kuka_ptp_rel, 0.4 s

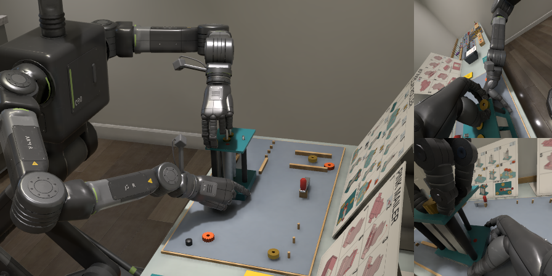R joints 64 49 -87 109 28 -24 105, 490 -47 26, -1 76 -64, 100 1 0, 67, tips 16 -8 124, 16 102 125, 6 45 63, -10 43 56, -22 42 51. L joints 89 24 -77 97 91 -66 -7, 457 -41 168, 0 1 -100, -20 98 1, 18, tips 16 -31 124, 24 -63 126, 6 -64 125, -10 -41 59, -22 -40 54. Torso joints 251. Base. Camera 895 -1253 821, -31 84 -45, 94 32 -6

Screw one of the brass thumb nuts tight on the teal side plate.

R: PTP_REL {A1 -0.03, A2 0.01, A3 0.04, A4 0.08, A5 -0.07, A6 -0.07, A7 0.04}
R: GRIP(52.0)
L: PTP_REL {A1 -1.04, A2 -3.30, A3 2.32, A4 -7.28, A5 8.11, A6 -6.56, A7 -18.99}
L: GRIP(3.4)
L: SET_little({little_x -0.4, little_y -0.8, little_z -1.8})
